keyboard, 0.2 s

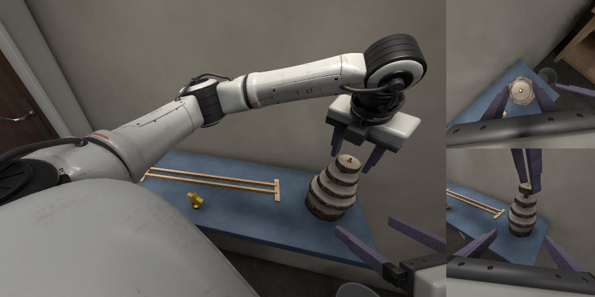R 329 418 217, -15 53 83, 98 0 17, 128. L 310 319 342, 31 92 26, 64 0 -77, 63. Base. Head 49 40. Camera 516, 0 64 77, 100 0 0

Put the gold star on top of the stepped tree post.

L> a10 r19 s6 q1
